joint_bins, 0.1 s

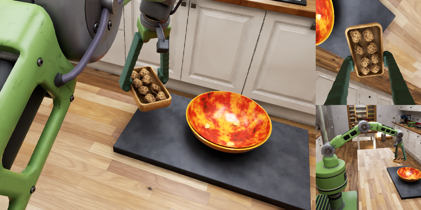R joints -4 56 56 12 57 -44, 867 110 162, 19 19 -96, -67 74 1, 95. Torso joints 95. Camera 229 -148 670, 71 24 -66, 35 -94 4

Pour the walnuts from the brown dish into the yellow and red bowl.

129 127 130 128 127 127 155 128
